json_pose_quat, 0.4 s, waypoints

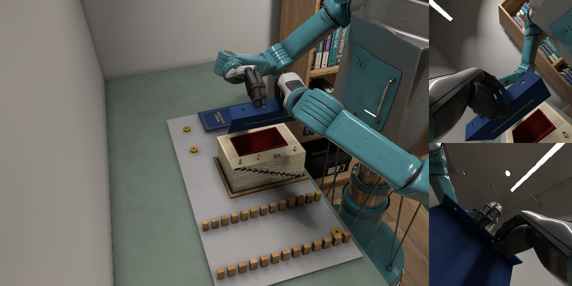R 479 42 286, 1 87 -50, 0 50 87, 0, tips 16 40 124, 23 54 125, 7 53 124. L 419 60 285, -5 -56 -83, 4 83 -56, 29, tips 15 -25 124, 24 -69 126, 6 -69 125. Base. Camera 756 698 748, -18 -75 -64, -96 28 -5
{"right": {"position": [0.479, 0.042, 0.286], "rotation": [0.002, 0.004, 0.865, 0.502], "gripper": 0.000, "thumb": [0.016, 0.040, 0.124], "index": [0.023, 0.054, 0.125], "middle": [0.007, 0.053, 0.124]}, "left": {"position": [0.419, 0.060, 0.285], "rotation": [0.020, -0.028, -0.956, 0.292], "gripper": 0.029, "thumb": [0.015, -0.025, 0.124], "index": [0.024, -0.069, 0.126], "middle": [0.006, -0.069, 0.125]}, "base": [0.000, 0.000, 0.000]}

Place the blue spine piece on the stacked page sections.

{"right": {"position": [0.479, 0.042, 0.287], "gripper": 0.004, "thumb": [0.016, 0.037, 0.125], "index": [0.023, 0.057, 0.125], "middle": [0.008, 0.056, 0.125]}, "left": {"gripper": 0.015, "thumb": [0.016, -0.043, 0.119], "index": [0.023, -0.059, 0.123], "middle": [0.006, -0.059, 0.121]}}
